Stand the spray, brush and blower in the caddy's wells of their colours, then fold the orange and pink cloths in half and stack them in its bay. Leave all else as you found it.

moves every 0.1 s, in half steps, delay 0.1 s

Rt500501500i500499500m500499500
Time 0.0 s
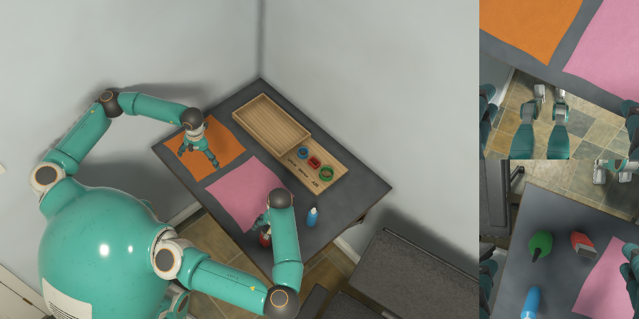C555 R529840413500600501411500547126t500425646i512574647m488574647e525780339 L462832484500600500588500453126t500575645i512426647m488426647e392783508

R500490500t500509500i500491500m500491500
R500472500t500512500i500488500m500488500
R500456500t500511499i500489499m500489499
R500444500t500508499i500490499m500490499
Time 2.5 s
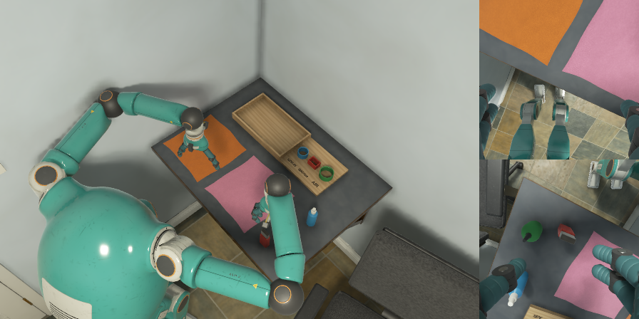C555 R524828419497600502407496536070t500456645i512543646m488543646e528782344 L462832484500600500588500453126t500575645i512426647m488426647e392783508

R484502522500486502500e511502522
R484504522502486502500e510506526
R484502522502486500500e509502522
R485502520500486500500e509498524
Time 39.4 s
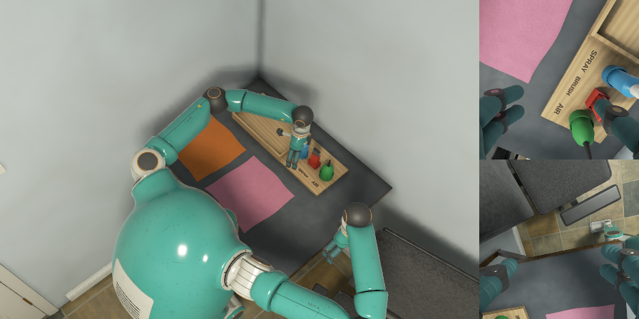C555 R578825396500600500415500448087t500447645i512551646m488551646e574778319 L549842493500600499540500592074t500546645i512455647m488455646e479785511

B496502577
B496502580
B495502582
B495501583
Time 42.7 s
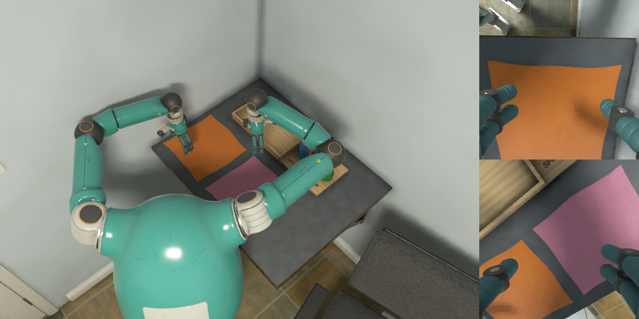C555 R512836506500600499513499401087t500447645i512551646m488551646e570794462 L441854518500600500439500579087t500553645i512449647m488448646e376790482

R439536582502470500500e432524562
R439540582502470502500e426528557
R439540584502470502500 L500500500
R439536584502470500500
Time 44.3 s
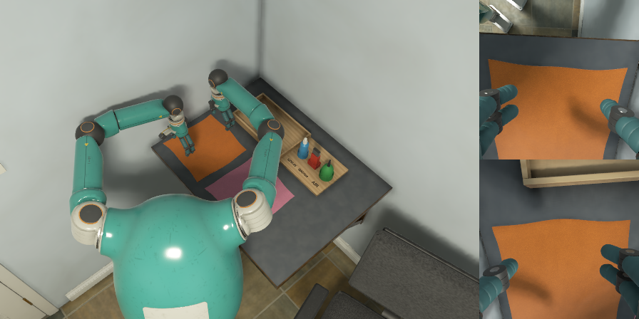C555 R480855548500600500563500422087t500447645i512551646m488551646e526802489 L442855517500600500437500578087t500553645i512449647m488448646e376791482

R508562501498504502500 L508560503500504502500
R508570503 L510570502
R506568503500502500500 L508568501
R504556501 L504556501
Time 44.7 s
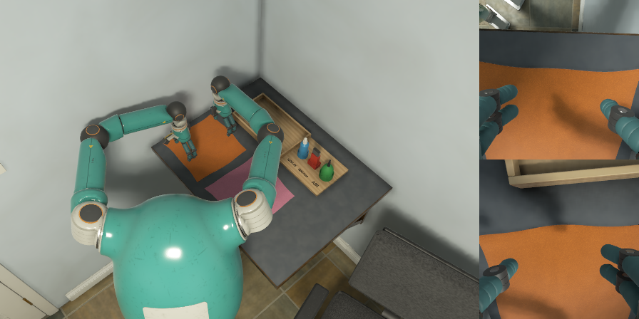C555 R481867549499600499561500421087t500447645i512551646m488551646e526808488 L443867518499600500439500579087t500553645i512449647m488448646e379797482

R500540500 L500540502
R500528500 L500528500
R500518500 L500518500
R500516500 L500516500
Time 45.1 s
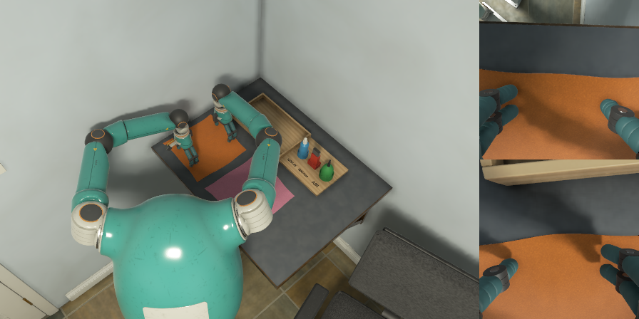C555 R482876549500600499561500421087t500447645i512551646m488551646e525812488 L444876518500600500439500579087t500553645i512449647m488448646e381803482

R500510500 L500510500
hold
hold
R498504500t500506500i500494500m500494500 L498504498t500491500i500505500m500506500
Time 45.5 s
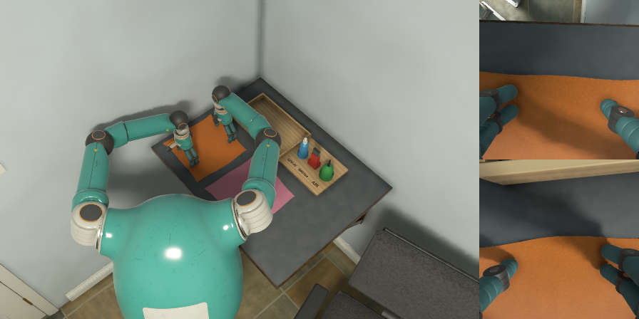C555 R482878549500600500561500421088t500447645i512552646m488552646e524813488 L444878518500600499439500579087t500553645i512448646m488448646e381804482

R498504498 Li500506500
Lt500494500m500506500
Ri500494500m500494500 Lt500499500i500506500m500506500
R498504500i500493500
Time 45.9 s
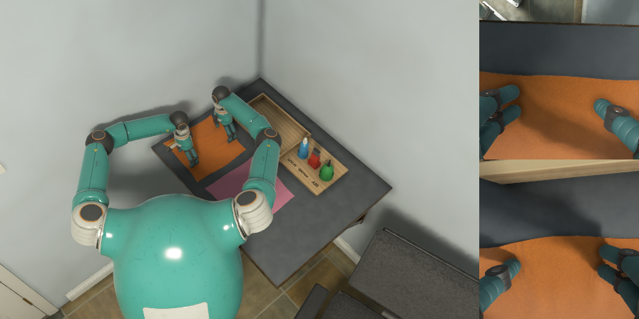C555 R482878548500600500561500421081t500451645i512549646m488548646e524813487 L444878518500600499439501579077t500546645i512451646m488452646e381804482

Rt500498500i500494501m500494501 Li500506500m500506500
Ri500493501m500494501 Lt500499501i500506501m500506501
Lt500498500i500506501
Rm500495500 Lt500497500i500506501m500506501
Rm500495500 Lm500505500
L493504503t500496500
Rm500495500 Lt500495500m500505500
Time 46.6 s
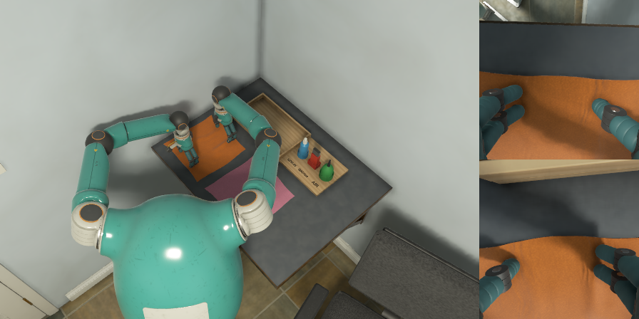C555 R482878548501600499561499421079t500449645i512546646m488545647e524813487 L444877518500600499439501579072t500544645i512454647m488456647e380804482

Ri500499500 Lm500505500
Rm500495500 Lt500495500i500501500m500505500
Ri500499500m500495500 Lt500495500
Ri500499500 Lt500495500m500505500
Lt500495500i500501500
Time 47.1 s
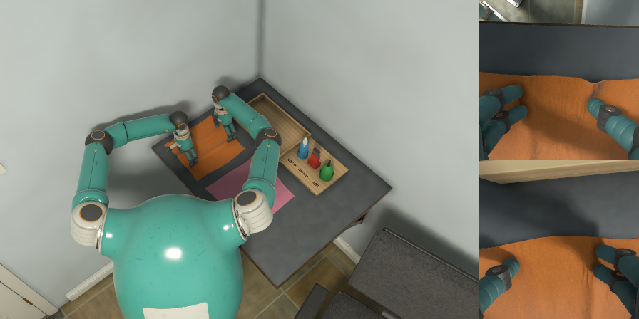C555 R482878548500600499561499421079t500449645i512547646m488544647e524813488 L444877518500600499439501579064t500537646i512453647m488458647e380804482

Rt500506500i500496500m500497500 Lt500495500
Rt500515500i500490500m500490500 Lt500495500m500501500
Rt500523498i500483499m500483498 Lt500495500
Rt500524497i500481499m500480498 Lt500495500
Rt500522495i500480497m500480496 Lt500494500i500501500m500501500
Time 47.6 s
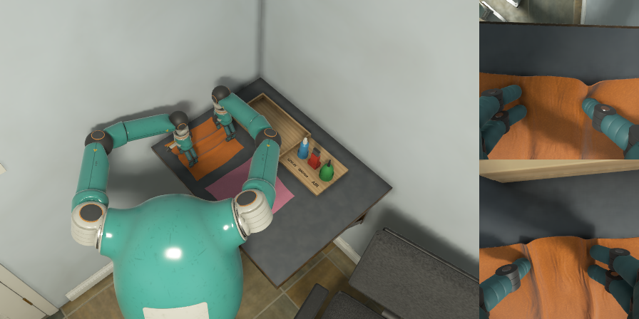C555 R481878548500600499561499421054t500465645i512538646m488534646e524813488 L444877518500600500439500579061t500533646i512453646m488457647e380803482

Rt500518496i500479497m500482497
Rt500514496i500482497m500484497 Lt500494499
Rt500511497i500487498m500487498 L498504500500502500500t500494499i500501500m500501500
Rt500509498i500489498m500489498 Lt500494499
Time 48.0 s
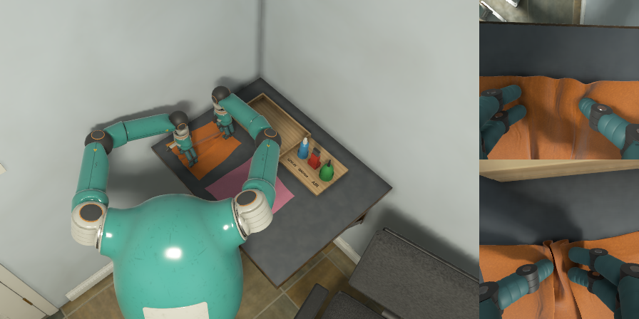C555 R481878548500600500561500421011t500487640i512516643m488514643e524813487 L444877518500600500439500579057t500528646i512453646m488457646e380803482

Rt500507499i500491499m500491499 Lt500495500
Rt500507499i500492499m500492499 Lt500495500
Rt500506499i500493499m500493499 Lt500495500
Rt500507498i500493498m500492498 Lt500495500
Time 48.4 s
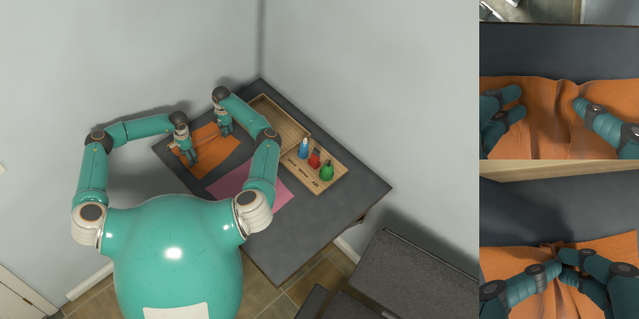C555 R481878548500600500561500421000t500494639i512507642m488506642e524813487 L443877518500600500439500579051t500523646i512453646m488457646e380803482

Rt500508497i500493498m500492498 L500504498t500495500
Ri500493497m500491497 Lt500495500
Rt500509496i500492497 Lt500497499
Rt500510496m500491496 Lt500491497i500507500m500507500
Ri500492497m500491496 Lt500483493i500514500m500514499
Ri500491497m500490496 Lt500479491i500519499m500519498
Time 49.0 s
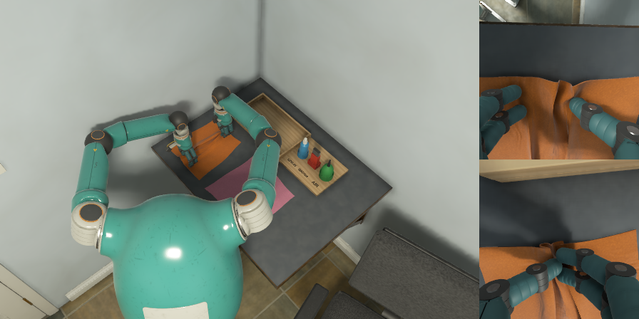C555 R481878548500600500561500421000t500494641i512505643m488504643e524813487 L444877518500600500439500579045t500518645i512454646m488458646e380803482

Rt500511495 Lt500483492i500519498m500518497
Rm500490496 Lt500489496i500517498m500514498
Rt500512494i500490495m500489495 Lt500492499i500513498m500511498
Lt500493499i500510498m500510498
